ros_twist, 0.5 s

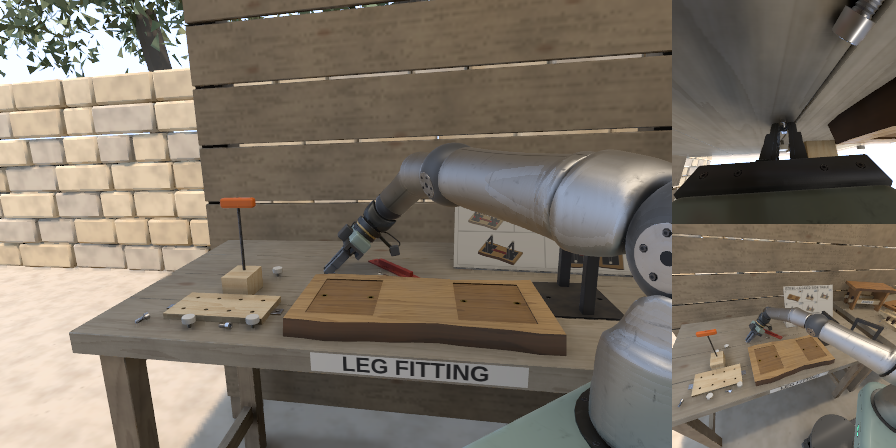R 807 -65 16, 31 63 -71, -90 44 0, 12. Camera -85 379 355, 86 -45 -22, -47 -88 -4

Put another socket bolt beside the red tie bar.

twist: {linear: {x: -0.089, y: -0.107, z: 0.053}, angular: {x: 0.00, y: -0.01, z: -0.09}}
gripper: {position: 0.000}
